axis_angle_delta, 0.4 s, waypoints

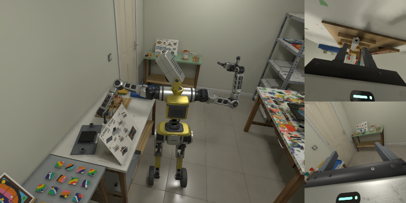R 361 -441 1326, 94 33 -9, 31 -94 -13, 110. L 120 614 846, 76 -11 -64, 15 99 0, 44. Base. Camera -1258 161 1929, 83 3 -55, 5 -100 3

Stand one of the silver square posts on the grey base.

right position: 0.0 0.0 0.0
left position: 2.6 -0.4 -2.8; rotation: 0.07 0.10 0.99 0.5
base: 0.0 0.0 0.0
